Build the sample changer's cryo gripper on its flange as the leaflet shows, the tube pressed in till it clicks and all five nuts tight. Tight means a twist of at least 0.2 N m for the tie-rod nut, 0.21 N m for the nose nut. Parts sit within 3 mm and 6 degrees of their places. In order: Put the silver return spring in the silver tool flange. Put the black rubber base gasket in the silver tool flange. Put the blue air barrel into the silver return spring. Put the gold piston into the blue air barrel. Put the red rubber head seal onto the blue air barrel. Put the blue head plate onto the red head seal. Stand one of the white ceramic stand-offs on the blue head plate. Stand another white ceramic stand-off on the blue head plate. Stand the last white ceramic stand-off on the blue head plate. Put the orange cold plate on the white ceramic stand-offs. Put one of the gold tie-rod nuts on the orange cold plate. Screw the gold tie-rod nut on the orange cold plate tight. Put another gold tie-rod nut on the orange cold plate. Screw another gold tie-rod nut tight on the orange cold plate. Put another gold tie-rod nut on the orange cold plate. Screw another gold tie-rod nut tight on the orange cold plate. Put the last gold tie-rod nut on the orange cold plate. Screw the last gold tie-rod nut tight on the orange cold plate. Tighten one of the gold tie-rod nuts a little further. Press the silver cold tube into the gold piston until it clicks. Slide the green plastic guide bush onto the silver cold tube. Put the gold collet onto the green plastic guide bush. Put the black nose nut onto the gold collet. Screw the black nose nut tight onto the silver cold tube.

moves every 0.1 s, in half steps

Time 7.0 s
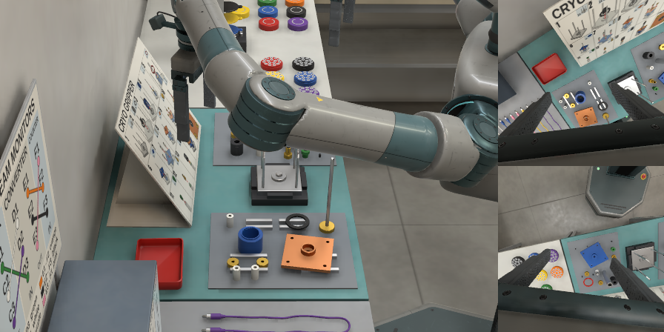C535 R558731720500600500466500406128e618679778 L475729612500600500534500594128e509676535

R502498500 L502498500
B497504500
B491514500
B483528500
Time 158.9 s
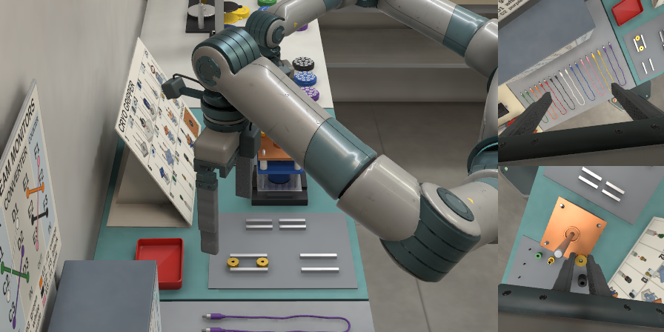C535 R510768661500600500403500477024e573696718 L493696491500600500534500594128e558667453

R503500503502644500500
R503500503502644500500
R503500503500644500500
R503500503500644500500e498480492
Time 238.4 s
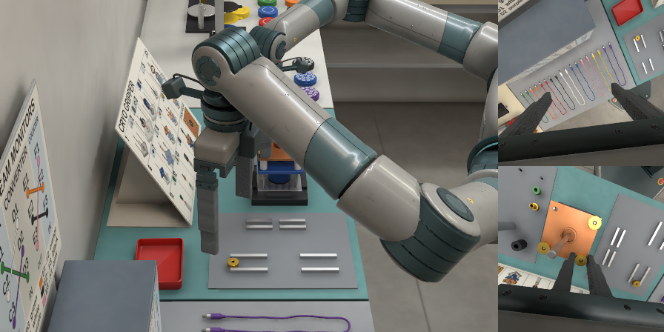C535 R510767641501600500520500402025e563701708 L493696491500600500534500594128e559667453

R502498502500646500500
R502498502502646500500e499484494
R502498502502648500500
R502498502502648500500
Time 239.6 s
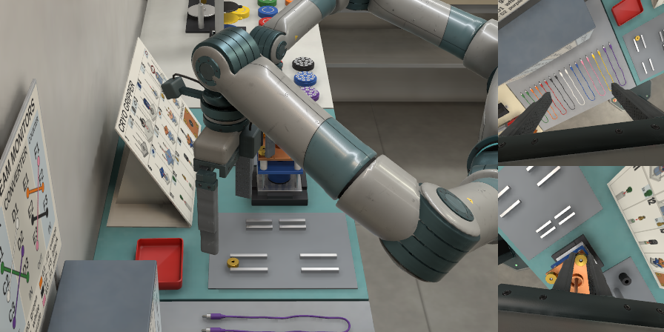C535 R510768641500600500433500574025e564692707 L493696491500600500534500594128e558667453

R504498501500648500500
R504498501500648500500
R504498501502648500500
R504498501502648500500e499472486
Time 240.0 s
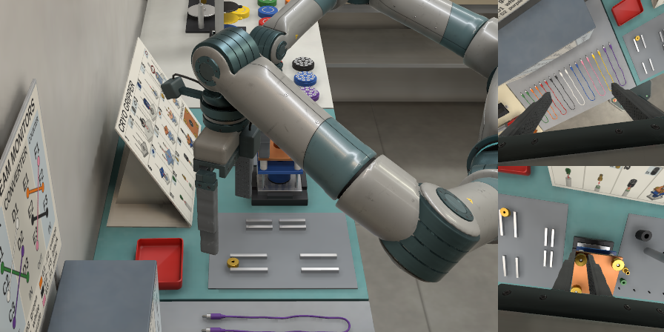C535 R510768641500600500509500600025e565688706 L493696491500600500534500594128e558667453

R504498501502648500500
R504498501502648500500
R504498501502646500500
R504498501502646500500e500468480
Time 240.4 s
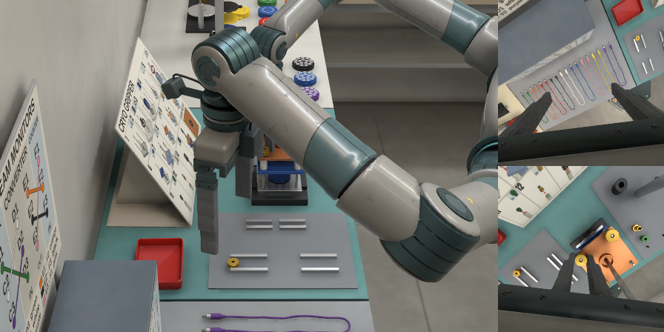C535 R510768641500600500580500560025e566683704 L493696491500600500534500594128e559667453

R504498501500646498500
R504498501500648498500
R504498501500624498500
R504498501500578498500
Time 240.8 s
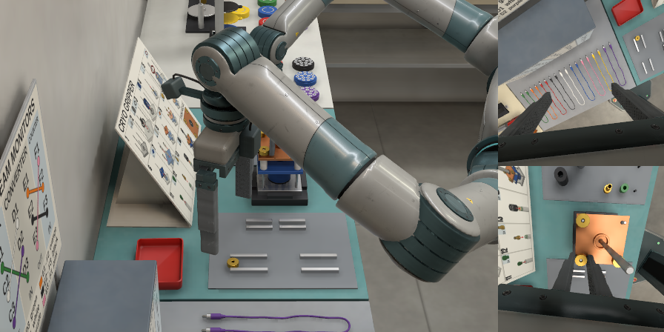C535 R510768641500600500599500483025e566677702 L493696491500600500534500594128e559668453

hold
R502498502500512498500
hold
hold
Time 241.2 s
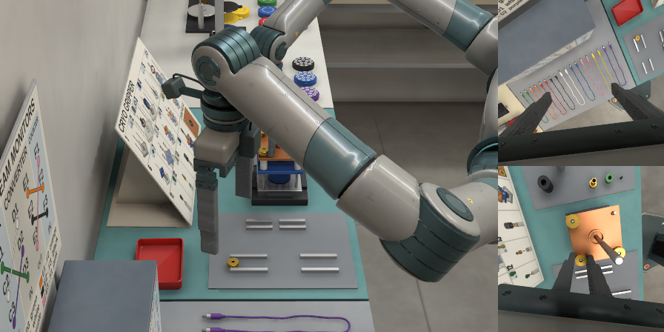C535 R510768641500600500595500468025e566677701 L493696491500600500534500594128e559667453

R504498501500470500510
R504498501500436500507
R502498500500398500500
R502498500500374500500e491528506
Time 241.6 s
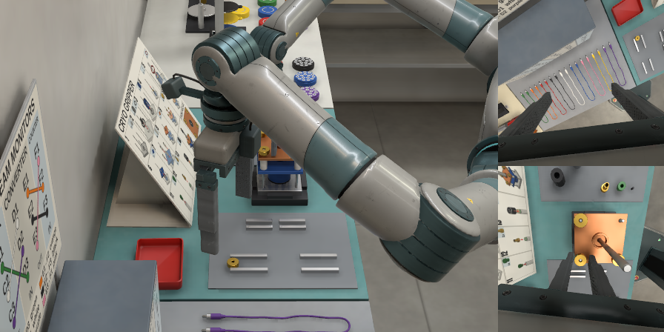C535 R510768641500600500600500496032e566679702 L493696491500600500534500594128e559667453

R502498502500360500500
R502498502500356500500
R502498502500354500500
R502500502500352500500
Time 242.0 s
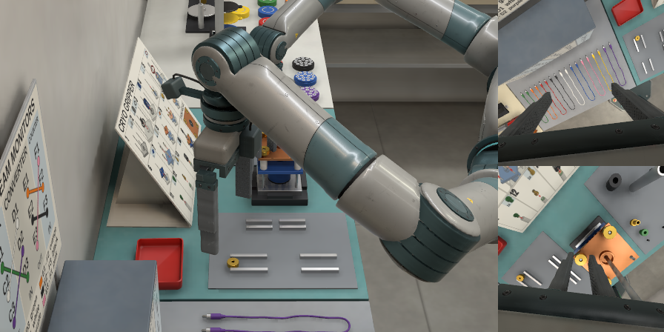C535 R510768641500600500573499568032e565683704 L493696491500600500534500594128e559667453

R502498502500352500500
R502500502500352500500e495528505
R502498500498352500500
R502498500498352500500
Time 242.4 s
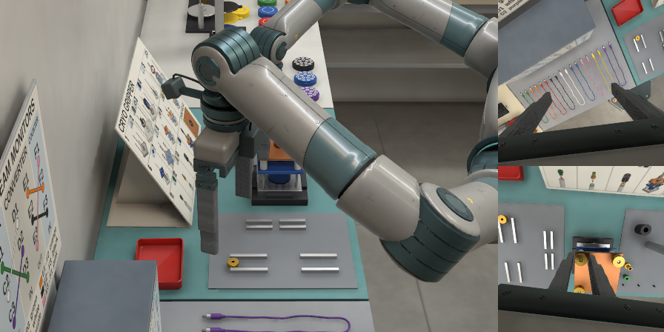C535 R510768641500600500498500600032e565688706 L493696491500600500534500594128e558668453

R502498502498354500500
R502498502500354500500
R502500502500354500500e494524501
R502498500500352500500
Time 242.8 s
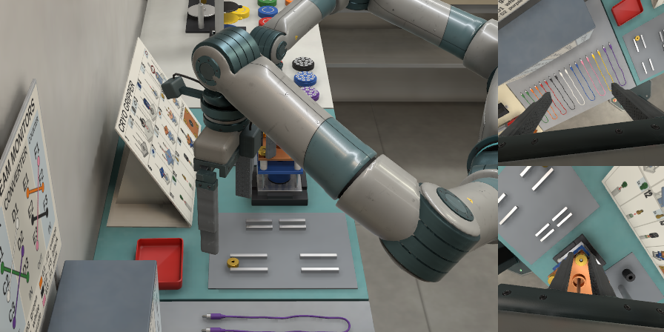C535 R510768641500600500425500566032e564693707 L493696491500600500534500594128e559667453

R502498502500352500500
R502498502498352500500
R502498502498352500500e496520501
R502498502500352500500
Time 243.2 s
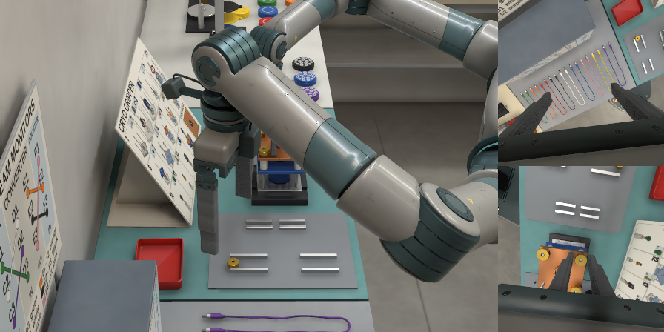C535 R510767641500600500400500498032e564696708 L493696491500600500534500594128e559667453

R504500501500352500500
R504500499500352500500
R502498500500352500500
R502498502500354500500e495514497
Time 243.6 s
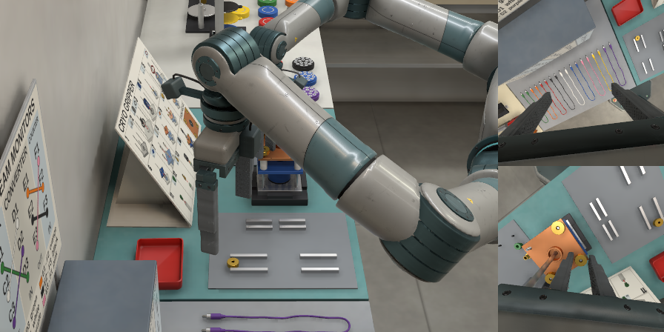C535 R510768641500600500443500418032e564699708 L493696491500600500534500594128e559667453

R502498502500354500500
R502498502500352500500
R502498502500352500500
R502498502500360500500
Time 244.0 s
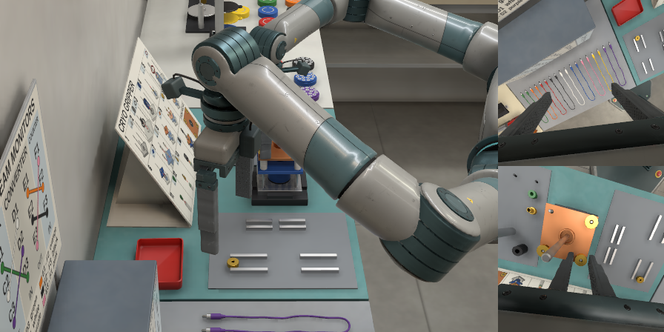C535 R510768641501600500522500403032e563701708 L493696491500600500534500594128e559667453

R502498502500400500500
R504500501500444500500
hold
hold
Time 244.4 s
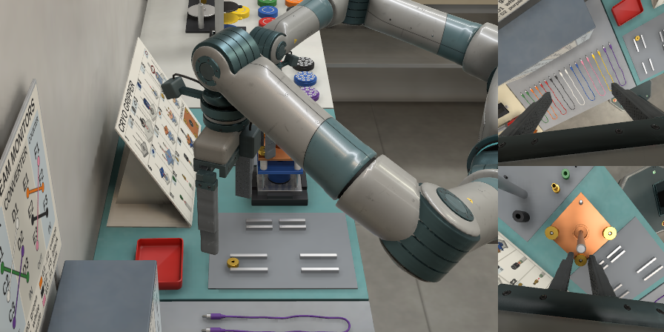C535 R510768641501600500562500421032e563703708 L493696491500600500534500594128e559667453

hold
hold
R502498502500500500480
hold
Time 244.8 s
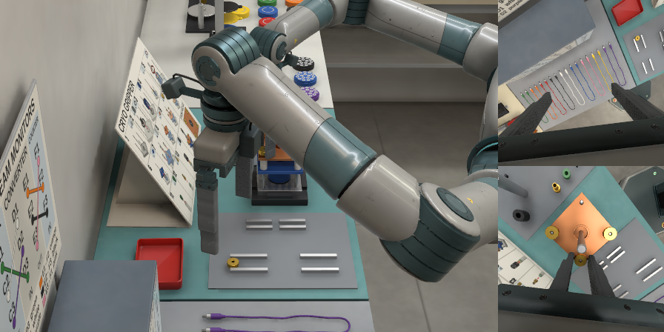C535 R510768641501600500562500422024e563703708 L493696491500600500534500594128e559667453

hold
hold
R502498500500516500500
R502498500500546500500e500494498
R502498500500580500500
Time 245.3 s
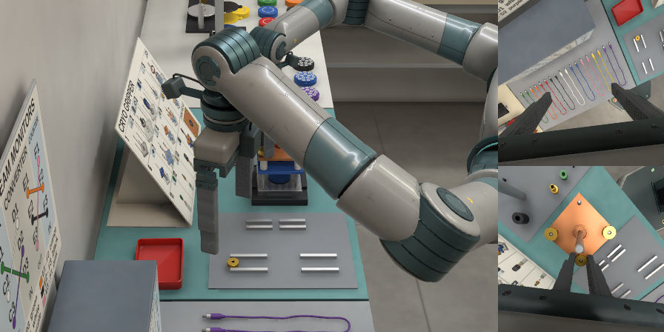C535 R510768641501600500556500417024e563703708 L493696491500600500534500594128e559667453

R502498500500612500500
R502498502500630500500
R502498502500640500500e502486500
R502498502500644500500
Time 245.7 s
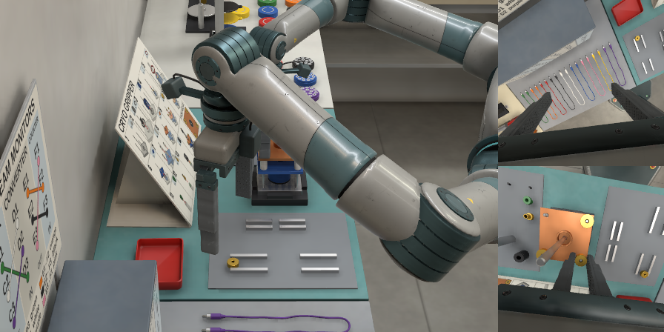C535 R510768641501600500492500400024e563701708 L493696491500600500534500594128e559667453

R502498502502644500500
R502498502502644500500
R502498502502644500500e498480492
R502498502502646500500
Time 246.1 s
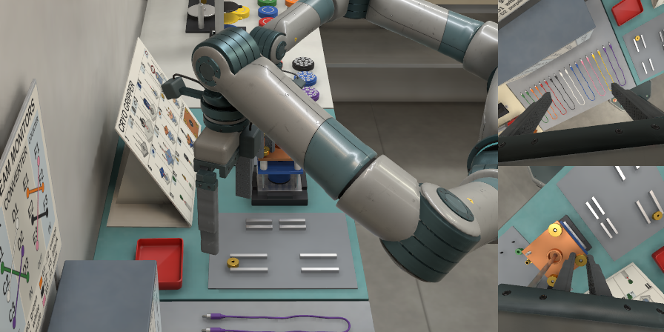C535 R510768641501600499422500438024e564698708 L493696491500600500534500594128e559667453

R502498502502646500500
R502498502502646500500
R502498502500644500500
R502498502500644500500e501480494
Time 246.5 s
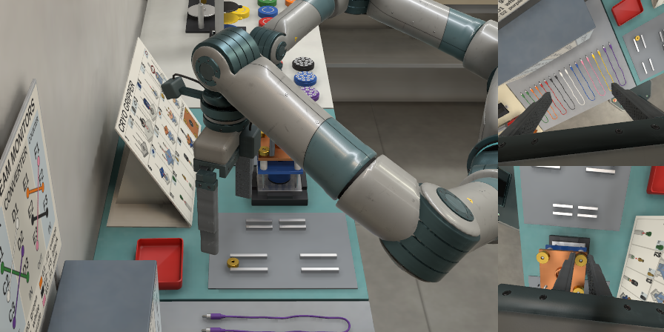C535 R510768641500600500401500515024e564695707 L493696491500600500534500594128e558667453

R502498502500646500500
R502498502500646500500
R502498502502646500500
R502498502502644500500
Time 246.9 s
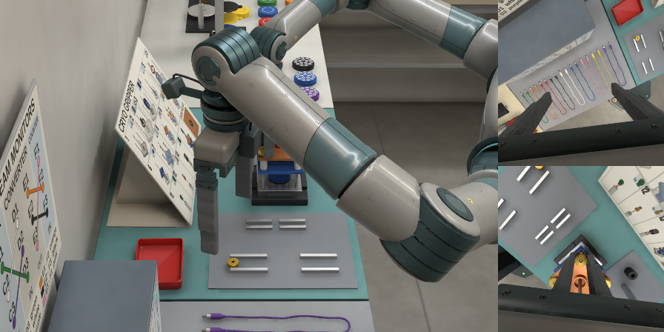C535 R510768641500600500444500583024e564692707 L493696491500600500534500594128e558668453

R504498501502644500500e500474490
R504498501502644502500
R504498501502646502500
R504498501502646500500
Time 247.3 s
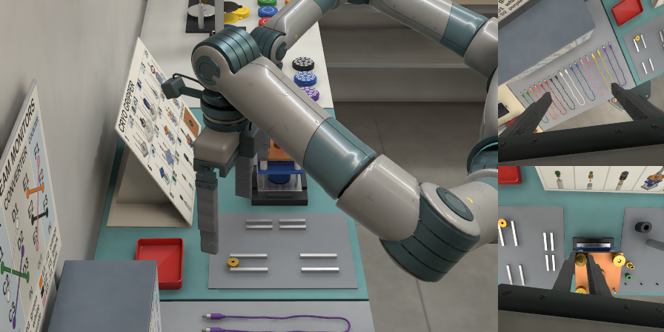C535 R510768641500600500522500597024e565687705 L493696491500600500534500594128e558667453

R504498501500646500500
R504498501500644500500e501470485
R504498501500644500500
R504498501500620500500
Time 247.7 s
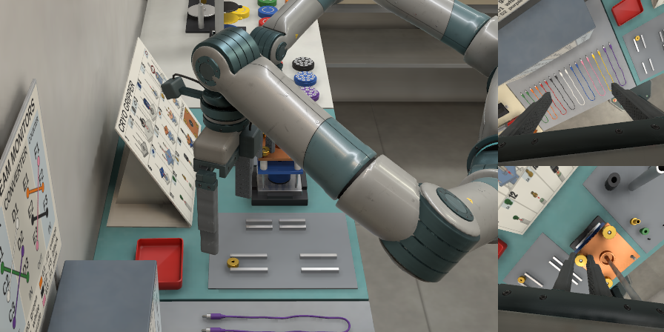C535 R510768641500600500587500550024e565683704 L493696491500600500534500594128e559667453

R504498501500578500500
hold
hold
hold
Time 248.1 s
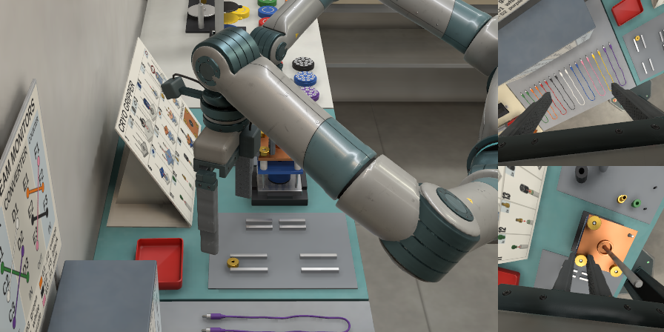C535 R510768641500600500598500518024e566680703 L493696491500600500534500594128e559667453

hold
R502498500500516500500
R502498500500534500500
R502498500500556500500
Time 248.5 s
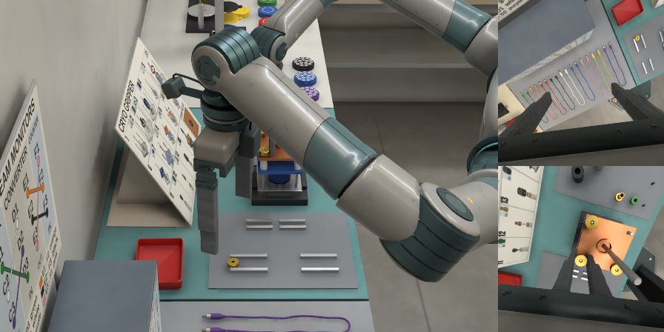C535 R510768641500600500599500511024e566680703 L493696491500600500534500594128e559667453

R502498500500566500500
R502498502500552500500
hold
hold
